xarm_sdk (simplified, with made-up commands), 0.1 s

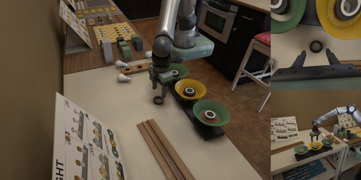R 496 -385 884, 0 0 -100, 98 18 0, 63. Base. Camera 1055 -657 1424, -73 21 -65, 30 95 -3
arm.set_servo_cartesian([496.1, -385.4, 884.4, -179.9, 0.0, 100.2])
arm.set_gripper_position(490)
base.move(0.0, 0.0, 0.0)

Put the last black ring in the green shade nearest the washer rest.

arm.set_servo_cartesian([496.2, -385.5, 883.4, -179.9, 0.1, 100.0])
base.move(-0.2, 0.0, 0.0)
